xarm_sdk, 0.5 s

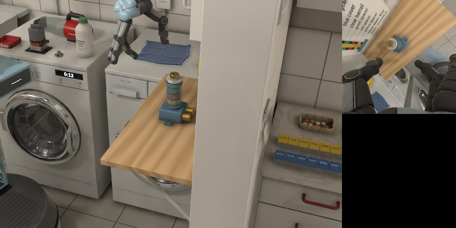R 751 207 1222, 36 10 -93, -56 -78 -30, 85, tips 0 -55 175, 30 124 157, 0 53 178, -30 122 159. Base. Camera 1459 -909 1799, -41 74 -53, 87 50 2
arm.set_servo_cartesian([750.8, 206.8, 1222.0, -162.2, -13.0, -39.8])
arm.set_gripper_position(475)
arm.move_thumb(0.0, -55.4, 175.4)
arm.move_index(30.3, 124.4, 156.8)
arm.move_middle(0.0, 53.0, 178.2)
arm.move_ring(-30.3, 122.0, 159.5)
base.move(0.0, 0.0, 0.0)

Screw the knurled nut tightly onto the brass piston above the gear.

finish()
